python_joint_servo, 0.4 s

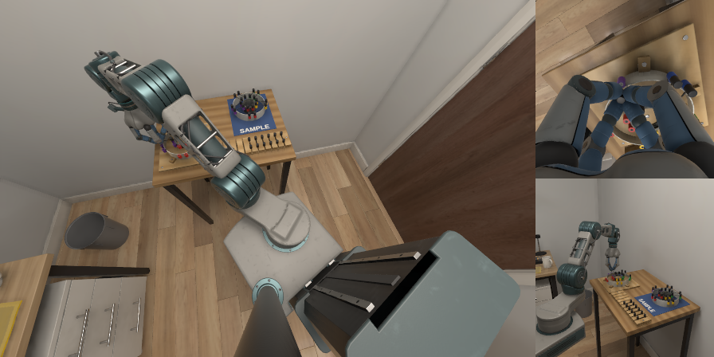R joints -21 4 36 74 -4 73 113, 643 199 77, -5 0 -100, -6 -100 0, 7, tips 0 -17 157, 10 0 157, 0 9 152, -13 0 157. Torso joints 511. Base. Camera -9 126 651, 37 -27 -89, -59 -81 0
arm.servo_j([-0.368, 0.076, 0.621, 1.300, -0.065, 1.270, 1.980])
arm.gripper.move(0.007)
arm.move_thumb(0.000, -0.017, 0.157)
arm.move_index(0.010, 0.000, 0.157)
arm.move_middle(0.000, 0.009, 0.152)
arm.move_ring(-0.013, 0.000, 0.157)
torso.move(0.511)
base.move(0.000, 0.000, 0.000)

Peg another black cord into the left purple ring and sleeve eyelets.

arm.servo_j([-0.373, 0.074, 0.630, 1.297, -0.064, 1.259, 1.985])
arm.gripper.move(0.000)
arm.move_thumb(0.000, -0.001, 0.149)
arm.move_index(-0.014, 0.000, 0.141)
arm.move_middle(0.000, -0.003, 0.145)
arm.move_ring(0.009, 0.000, 0.143)
